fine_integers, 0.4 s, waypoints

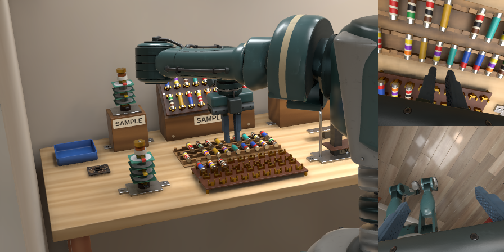R 306 -294 288, 0 0 -100, 0 -100 0, 110. L 353 516 61, -1 -1 -100, 70 -71 0, 17. Base. Camera -1017 -179 648, 81 48 -34, 49 -87 -7
30605,-29410,28845,31412,0,3,11000,35301,51592,6095,28980,11904,-202,1694,0,0,0

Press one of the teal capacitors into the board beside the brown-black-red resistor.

30600,-29442,28862,31420,1,-1,11000,37721,52261,4597,28924,12037,-59,1693,-4,-2,1
